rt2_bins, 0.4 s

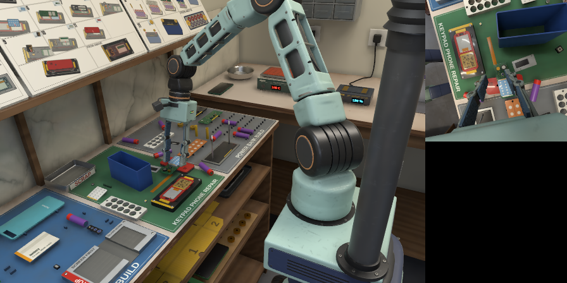R 502 -96 55, 1 27 -96, 100 1 1, 48. Base. Camera -88 671 623, 45 -76 -47, -87 -49 -4

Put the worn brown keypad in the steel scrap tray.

0 89 167 130 197 129 128 172 128 128 128
